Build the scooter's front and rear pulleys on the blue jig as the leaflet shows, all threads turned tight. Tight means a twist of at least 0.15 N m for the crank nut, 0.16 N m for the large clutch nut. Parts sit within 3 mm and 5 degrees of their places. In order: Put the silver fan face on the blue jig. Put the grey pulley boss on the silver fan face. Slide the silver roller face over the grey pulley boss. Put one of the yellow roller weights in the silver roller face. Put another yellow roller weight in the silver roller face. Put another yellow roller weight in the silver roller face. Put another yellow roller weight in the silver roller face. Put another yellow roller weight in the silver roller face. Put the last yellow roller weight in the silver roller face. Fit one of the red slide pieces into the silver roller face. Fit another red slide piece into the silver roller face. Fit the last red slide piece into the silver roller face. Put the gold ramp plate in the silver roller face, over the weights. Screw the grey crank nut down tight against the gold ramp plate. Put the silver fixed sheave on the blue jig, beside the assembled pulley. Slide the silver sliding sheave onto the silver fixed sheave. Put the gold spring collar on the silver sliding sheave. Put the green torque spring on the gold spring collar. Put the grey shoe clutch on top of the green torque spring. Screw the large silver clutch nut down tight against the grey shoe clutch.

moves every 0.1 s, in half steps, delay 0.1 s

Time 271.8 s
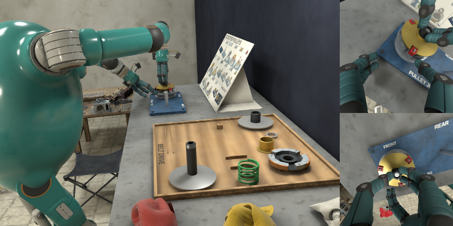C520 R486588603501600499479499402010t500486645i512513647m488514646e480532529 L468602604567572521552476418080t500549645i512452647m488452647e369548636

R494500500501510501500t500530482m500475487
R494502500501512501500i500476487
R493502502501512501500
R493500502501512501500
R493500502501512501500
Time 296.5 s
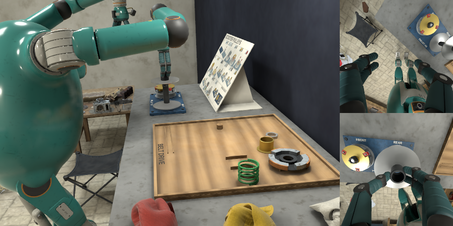C520 R488571568501600497520497402024t500481645i512521647m488522646e500524496 L443540616498600500566502425079t500549646i512452647m488452647e374502632

R500508500
hold
hold
hold
R499518499
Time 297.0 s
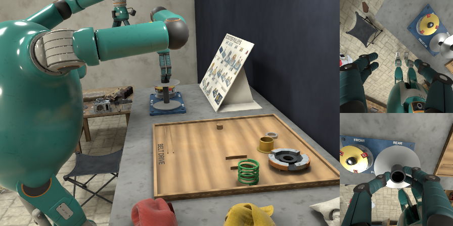C520 R488573568501600497520497402024t500481645i512521647m488522646e500525496 L443540616498600500566502425079t500549646i512452647m488452647e374502632

R499540499
R500556500
R500558500
R499554499
R500544500
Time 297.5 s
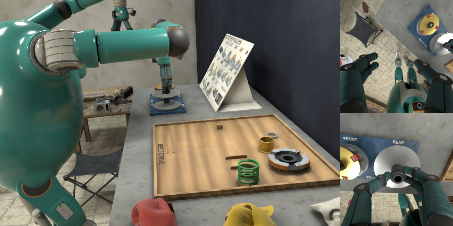C520 R488586568501600497520497402024t500481645i512521647m488522646e500531496 L443540616498600500566502425079t500549646i512452647m488452647e374502632

R500530500
R500518500
R500506500
hold
hold
R500502500t500523489i500478492m500480492
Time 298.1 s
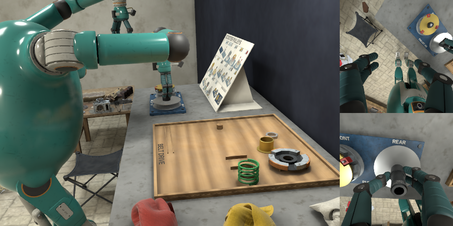C520 R488592568501600497520497402023t500481645i512521647m488522646e500535495 L443540616498600500566502425079t500549646i512452647m488452647e374502632

R500498500t500508497i500492498m500493498
R500478500t500499500i500501500m500501500
R500452500t500498500i500502500m500502500e501468501
R500424500t500498500i500503500m500503500
R501414496t500495500i500505500m500505500
R509430484500494500500t500486500i500513500m500513500
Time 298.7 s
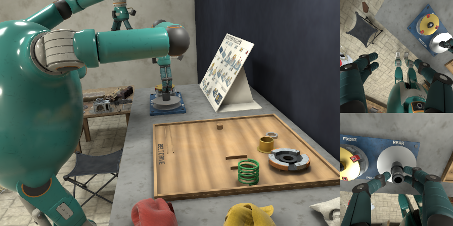C520 R488583568501600497520497402028t500478645i512523647m488524646e501529495 L443540616498600500566502425079t500549646i512452647m488452647e374502632

R522454468500488500500t500484500i500513500m500513500
R538482442500484500500m500509500
R552502422500482500500
R557514414499480501500
R556518415499480501500
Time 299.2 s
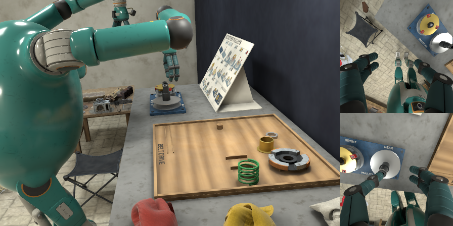C520 R496573556502600498531497405058t500462645i512537647m488537647e503524483 L443540616498600500566502425079t500549646i512452647m488452647e374502632

R556522418500480500500
R557522416500478500500
R557520416501478501500
R557518416501480501500
R556518415500480500500
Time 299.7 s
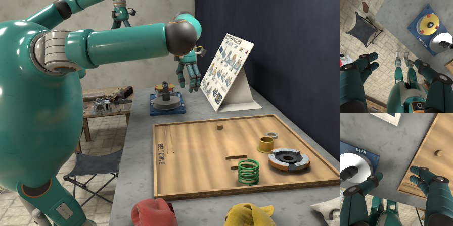C520 R512578532501600498550498413059t500461645i512537647m488537647e503525459 L443540616498600500566502425079t500549646i512452647m488452647e374502632

R557516416500480500500
R557516416500480500500
R558516415500478500500
R557516416500478500500
R557516416500480500500
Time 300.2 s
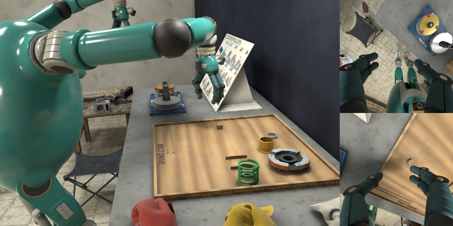C520 R527583509500600499566499425059t500461645i512537647m488537647e498522440 L443540616498600500566502425079t500549646i512452647m488452647e374502632

R557516414500480500500
R556514415501478499500
R557512416501478499500e484488474
R558510415500480500500e490490485
R557508414500480500500
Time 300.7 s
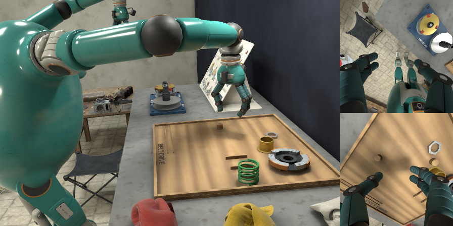C520 R543587485500600500579500439059t500461645i512537647m488537647e492519431 L443540616498600500566502425079t500549646i512452647m488452647e374502632

R557508414499478499500
R554514416499478499500
R550516424500480500500
R537522444500484500500
R523528467499490499500
